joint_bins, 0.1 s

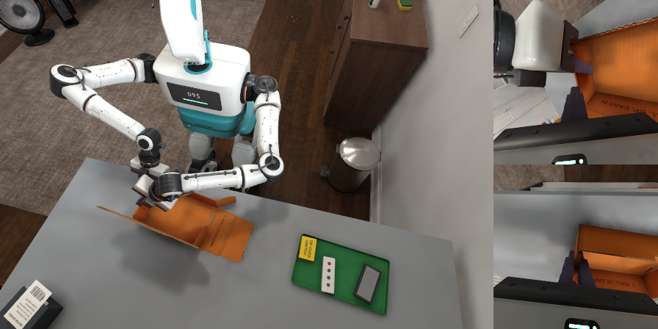R joints 120 20 -119 114 -101 67 -80, 496 -77 31, 49 -5 -87, 9 100 0, 9. L joints 84 20 -72 82 98 -67 51, 531 -78 92, 9 -65 -75, 15 76 -64, 0. Torso joints 212. Base. Camera 731 398 934, -46 -17 -87, -29 96 -3

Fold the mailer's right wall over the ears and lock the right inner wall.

128 127 128 128 127 129 129 16 128 128 128 128 128 128 128 1 128 128 128 128
